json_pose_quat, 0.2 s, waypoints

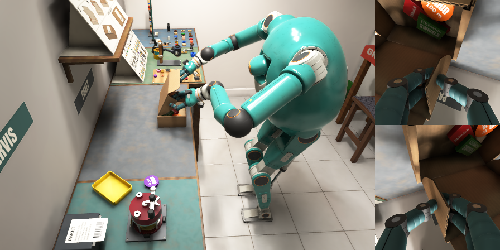R 559 -128 139, 78 37 -50, -25 92 29, 0, tips 0 -7 144, 12 7 146, -12 7 146. L 545 68 133, 83 -25 -50, 10 95 -30, 0, tips 0 6 144, 12 -9 147, -12 -8 146. Base. Camera 448 1083 838, 2 -77 -63, -100 -3 0
{"right": {"position": [0.559, -0.128, 0.139], "rotation": [0.462, -0.041, 0.865, 0.192], "gripper": 0.000, "thumb": [0.000, -0.007, 0.144], "index": [0.012, 0.007, 0.146], "middle": [-0.012, 0.007, 0.146]}, "left": {"position": [0.545, 0.068, 0.133], "rotation": [0.473, -0.029, 0.866, -0.160], "gripper": 0.000, "thumb": [0.000, 0.006, 0.144], "index": [0.012, -0.009, 0.147], "middle": [-0.012, -0.008, 0.146]}, "base": [0.000, 0.000, 0.000]}

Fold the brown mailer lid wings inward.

{"right": {"position": [0.549, -0.126, 0.129], "rotation": [0.521, -0.072, 0.828, 0.192], "thumb": [0.000, 0.012, 0.134], "index": [0.012, -0.009, 0.138], "middle": [-0.012, -0.010, 0.137]}, "left": {"position": [0.537, 0.066, 0.120], "rotation": [0.531, 0.007, 0.832, -0.158], "thumb": [0.000, -0.014, 0.133], "index": [0.012, 0.011, 0.137], "middle": [-0.012, 0.010, 0.137]}}
